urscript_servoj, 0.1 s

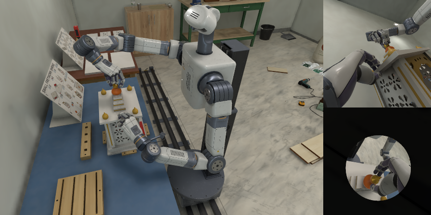R joints 101 14 -79 66 133 -110 -88, 495 -19 352, 0 0 -100, -90 44 0, 31, tips 15 24 124, 24 70 125, 6 70 125, -10 40 66, -21 39 60. L joints 1 18 2 115 117 -49 -75, 488 109 231, 49 -83 -26, -13 23 -97, 7, tips 15 -39 124, 24 -61 125, 5 -61 124, -10 -43 56, -22 -42 51. Torso joints 685. Base. Camera 477 873 895, -18 -76 -63, -97 24 -1
servoj([1.7591, 0.2364, -1.3712, 1.1452, 2.3211, -1.9133, -1.5279]) # right
rq_move(173) # right
set_thumb([0.015, 0.024, 0.124]) # right
set_index([0.024, 0.070, 0.125]) # right
set_middle([0.006, 0.070, 0.125]) # right
set_ring([-0.010, 0.040, 0.066]) # right
set_little([-0.021, 0.039, 0.060]) # right
servoj([0.0174, 0.3101, 0.0307, 2.0064, 2.0487, -0.8491, -1.3114]) # left
rq_move(237) # left
set_thumb([0.015, -0.039, 0.124]) # left
set_index([0.024, -0.061, 0.125]) # left
set_middle([0.005, -0.061, 0.124]) # left
set_ring([-0.010, -0.043, 0.056]) # left
set_little([-0.022, -0.042, 0.051]) # left
set_torso([0.685])
set_base([0.000, 0.000, 0.0000])

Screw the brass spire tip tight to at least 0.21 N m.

servoj([1.7582, 0.2374, -1.3699, 1.1473, 2.3217, -1.9118, -1.5282]) # right
rq_move(193) # right
set_thumb([0.015, 0.029, 0.124]) # right
set_index([0.023, 0.066, 0.125]) # right
set_middle([0.006, 0.065, 0.125]) # right
set_ring([-0.010, 0.041, 0.066]) # right
servoj([0.0170, 0.3148, 0.0288, 2.0115, 2.0443, -0.8437, -1.3035]) # left
rq_move(255) # left
set_thumb([0.021, -0.074, 0.104]) # left
set_index([0.022, -0.049, 0.121]) # left
set_middle([0.005, -0.048, 0.118]) # left
set_base([0.000, 0.000, -0.0002])
